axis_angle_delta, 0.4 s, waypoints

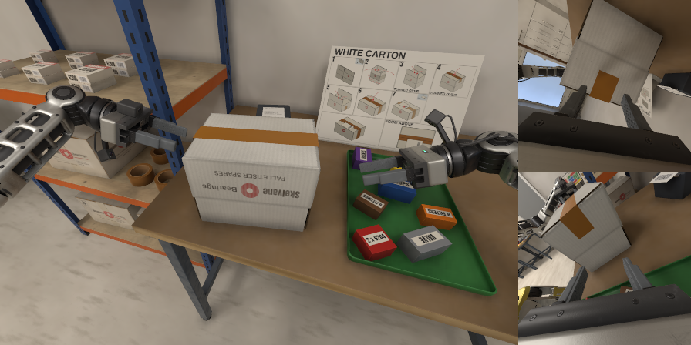R 510 -167 112, 4 92 -40, 93 -19 -33, 65. L 495 247 172, 6 -95 -31, 98 12 -16, 63. Base. Head 8 41. Camera 123 12 427, 74 11 -66, 15 -99 0

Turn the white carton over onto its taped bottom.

right position: 0.0 5.7 0.1; rotation: 0.22 -0.85 0.49 16.9
left position: 0.4 0.0 -4.4; rotation: -0.01 -0.84 -0.54 7.9
base: 0.0 0.0 0.0
